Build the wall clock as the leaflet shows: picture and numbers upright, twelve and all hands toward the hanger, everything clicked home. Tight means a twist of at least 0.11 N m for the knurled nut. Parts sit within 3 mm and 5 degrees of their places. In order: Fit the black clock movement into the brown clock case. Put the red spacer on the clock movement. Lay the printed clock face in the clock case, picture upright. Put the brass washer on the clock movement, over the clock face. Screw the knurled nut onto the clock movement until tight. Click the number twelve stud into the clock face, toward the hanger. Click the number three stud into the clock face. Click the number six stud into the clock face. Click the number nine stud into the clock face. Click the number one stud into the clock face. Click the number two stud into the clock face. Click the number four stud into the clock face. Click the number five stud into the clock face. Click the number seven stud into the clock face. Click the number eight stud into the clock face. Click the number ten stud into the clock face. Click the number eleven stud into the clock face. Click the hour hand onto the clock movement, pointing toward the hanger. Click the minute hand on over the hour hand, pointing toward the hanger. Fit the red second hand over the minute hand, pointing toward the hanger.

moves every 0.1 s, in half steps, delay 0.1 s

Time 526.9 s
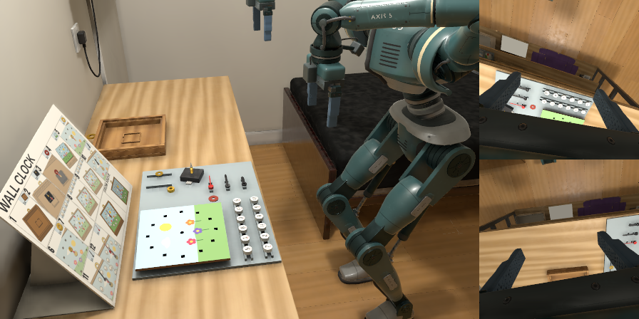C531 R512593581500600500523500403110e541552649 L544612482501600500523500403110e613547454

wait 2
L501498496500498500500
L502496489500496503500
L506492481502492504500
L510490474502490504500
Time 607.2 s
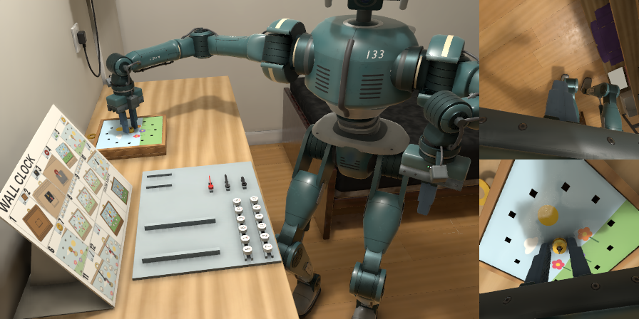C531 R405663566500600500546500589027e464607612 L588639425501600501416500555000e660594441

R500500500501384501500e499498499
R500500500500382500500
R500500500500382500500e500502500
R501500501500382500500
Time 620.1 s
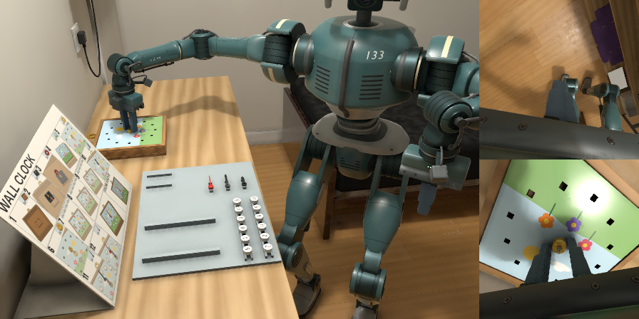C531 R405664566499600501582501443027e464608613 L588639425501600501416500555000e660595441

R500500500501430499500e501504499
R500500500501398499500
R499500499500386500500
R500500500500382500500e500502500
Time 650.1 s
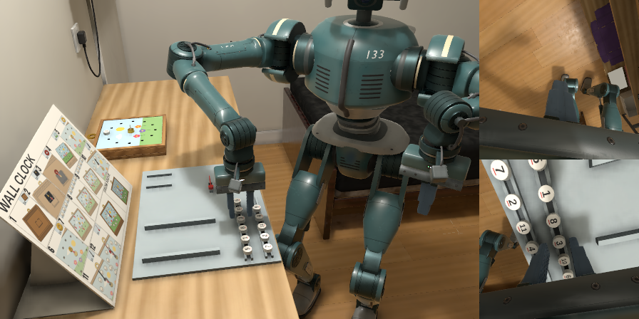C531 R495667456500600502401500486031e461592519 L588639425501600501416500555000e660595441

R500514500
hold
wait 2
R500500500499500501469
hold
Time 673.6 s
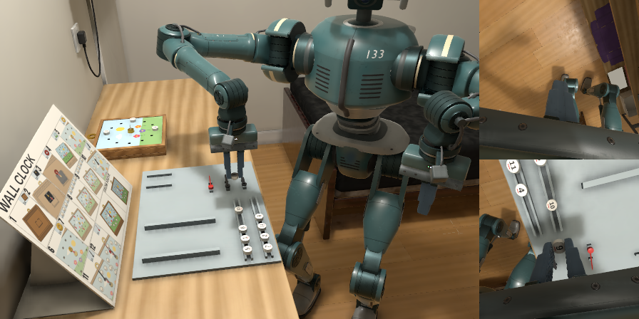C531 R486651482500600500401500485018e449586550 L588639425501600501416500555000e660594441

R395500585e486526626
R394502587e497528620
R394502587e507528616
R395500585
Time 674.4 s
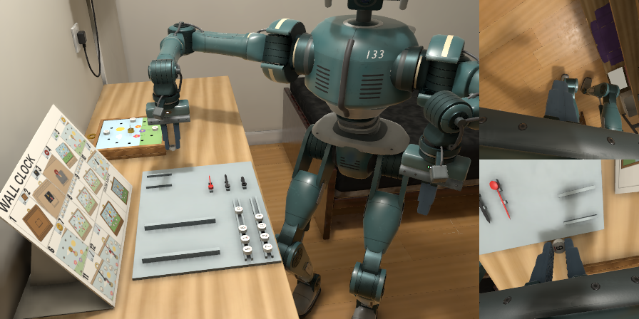C531 R443651518501600500401501485018e453598594 L588639425501600501416500555000e660594441

R395502585
R397506584
R399510581
R412518571
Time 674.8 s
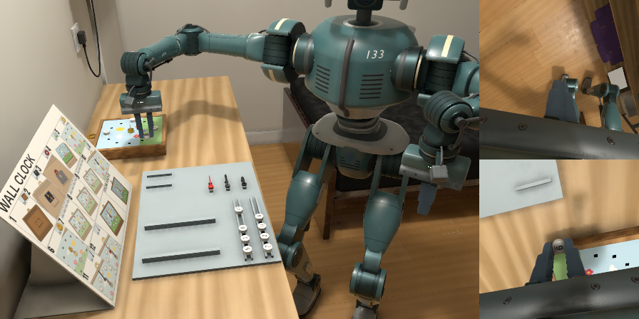C531 R421652536501600500401501485018e457601602 L588639425501600501416500555000e660594441

R427528558
R453532535
R478532515
R493522504
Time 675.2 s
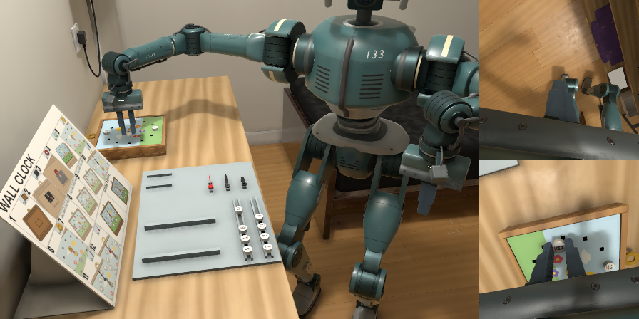C531 R409657547501600501401501485018e457601603 L588639425501600501416500555000e660594441

R499508501500502500500
hold
hold
R500508497
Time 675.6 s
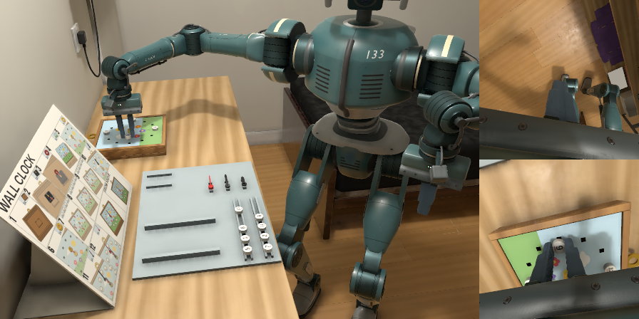C531 R408659547500600501401501486018e457601603 L588639425501600501416500555000e660594441

R500516497
R500518500
R500514500499500501500
R500510500
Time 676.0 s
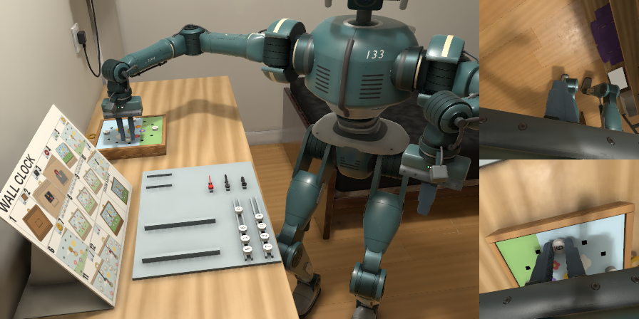C531 R408662547500600501401500486018e457601603 L588639425501600501416500555000e660594441

R500506500
R500504500
hold
hold
R500500500
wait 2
R499502501
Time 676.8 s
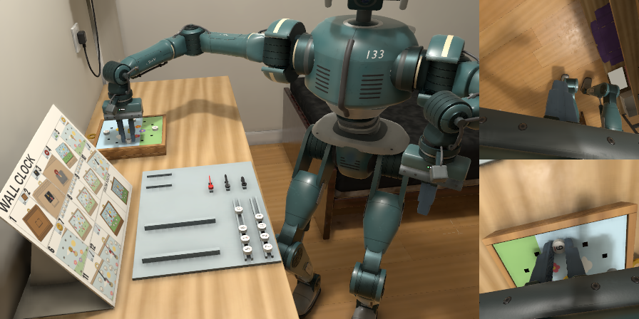C531 R408663547500600500401500486018e457601603 L588639425501600501416500555000e660594441

hold
R500502500
hold
hold
R500506500
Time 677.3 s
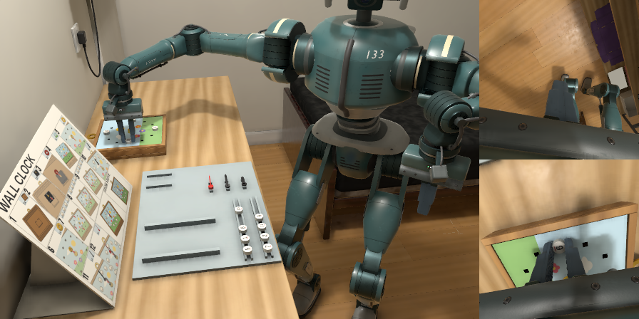C531 R408663547500600500401500486018e457601603 L588639425501600501416500555000e660594441

R500514500
R500516500
R500520500
hold
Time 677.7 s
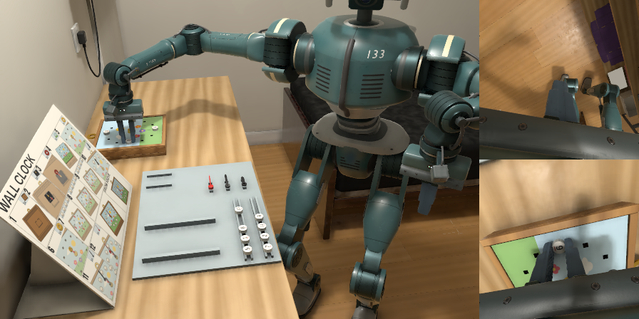C531 R408664547499600500401499486018e457601603 L589639425500600501416500555000e660594441

R500520500
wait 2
R500512500
R500504500
R500500500
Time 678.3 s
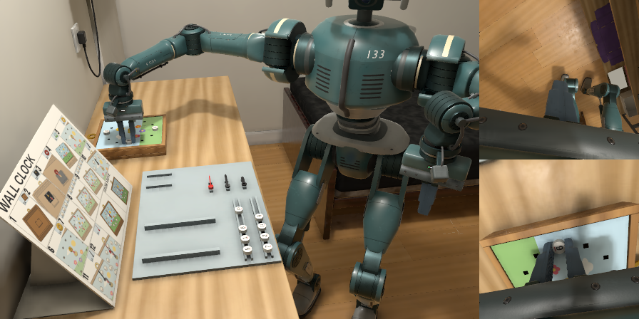C531 R408664547500600500401500486018e457601603 L588639425501600501416500555000e660595441

R500498500
hold
hold
R500498500499500499513
hold
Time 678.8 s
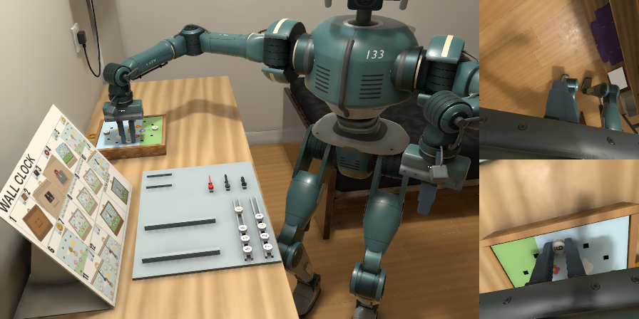C531 R408664547500600500401500486022e457601603 L588639425501600501416500555000e660594441

R500498500
hold
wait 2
R500484500
R503466497
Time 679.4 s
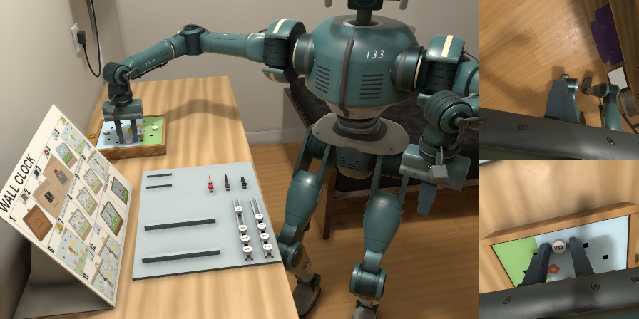C531 R408664547500600500401500486031e457601603 L588639425501600501416500555000e660594441

R518452481
R537448458
R557456430
R574472410503500500500
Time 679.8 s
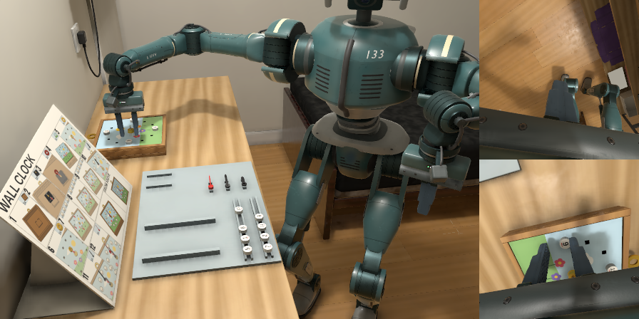C531 R413654541500600499401500486031e456600602 L588639425501600501416500555000e660594441

R583488400
R584496398
R587498398
R586498397e476480426
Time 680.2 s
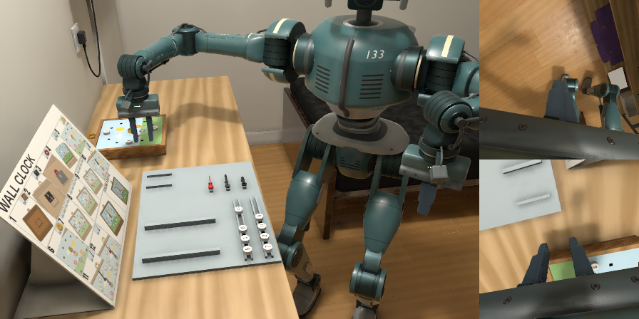C531 R430651520500600501401500486031e451598590 L588639425501600501416500555000e660594441

R586500397e479476417
R586500397e483474407
R586500397e488482396
R586498397e495482391
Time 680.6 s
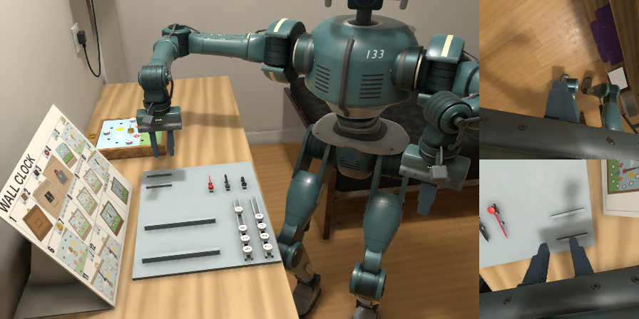C531 R448651498500600501401500486031e447593570 L588639425501600501416500555000e660595441

R586500400
R586500397
R586500397500498500500
R586500397
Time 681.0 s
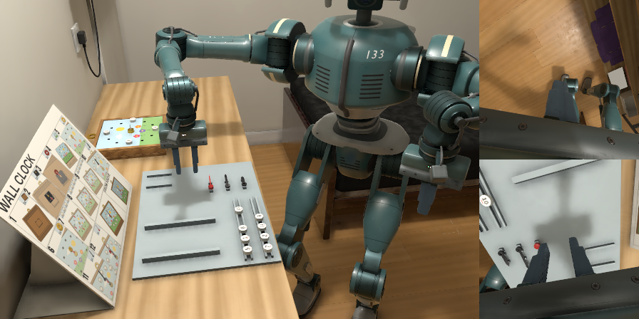C531 R466651477500600501401500486031e449590546 L588639425501600501416500555000e660594441

R587500398
R584502398e552494389
R583508400e560496395
R580518403
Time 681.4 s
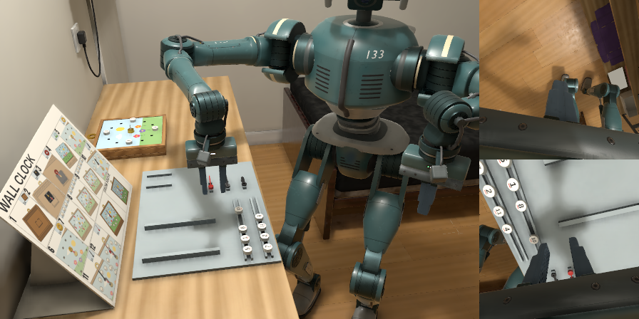C531 R484651455500600502401500485031e460589521 L588639425501600501416500555000e660594441

R568534419
R550544438
R527546465
R509540484
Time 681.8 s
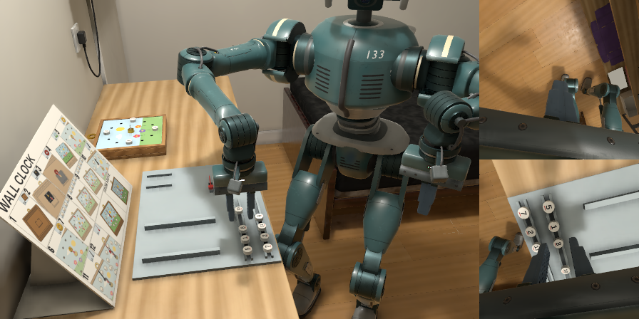C531 R498659440500600502401500485031e471594508 L588639425501600501416500555000e660594441

R500524497
hold
hold
hold
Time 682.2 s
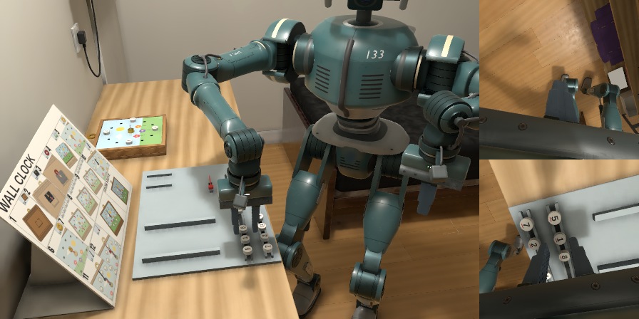C531 R498663439500600501401500485031e472596507 L588639425501600501416500555000e660594441

hold
hold
R497498500
hold
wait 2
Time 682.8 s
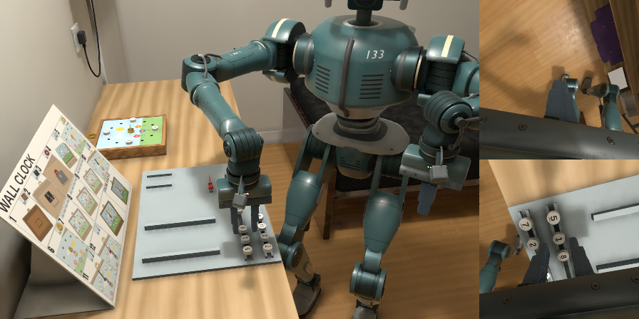C531 R498663439500600501401500485031e471596507 L588639425501600501416500555000e660595441

R500516500
R500530500501500499500
R500536500
R500528497
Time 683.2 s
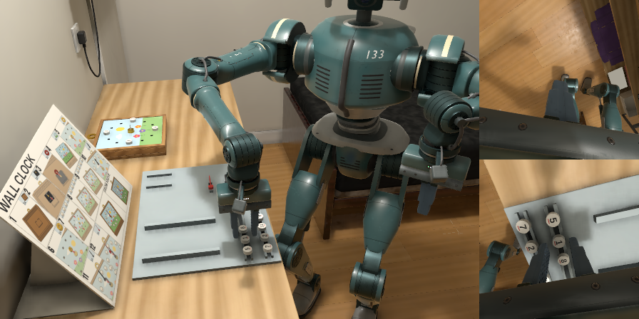C531 R498667439500600502401501485031e472598507 L588639425501600501416500555000e660595441

R501516499
hold
hold
R499500501
R499500501500500500469
